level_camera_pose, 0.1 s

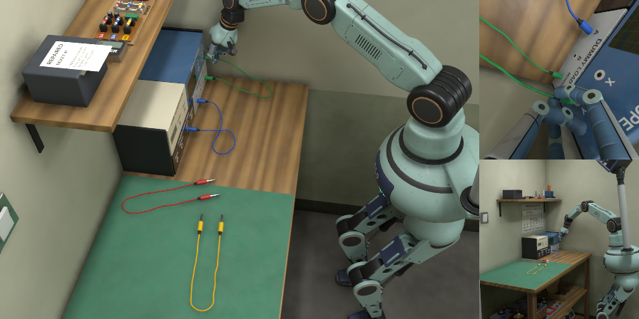R -112 1090 1413, -35 94 6, -92 -35 16, 17, tips 0 28 102, 9 -6 140, -9 -5 140. Base. Camera 1211, -2 75 66, 100 2 0
R472773603465594506408465516017t500500500i500500500m500500500 B500500500

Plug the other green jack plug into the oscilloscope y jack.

R468773604465594506408465516019i480502489m519502490
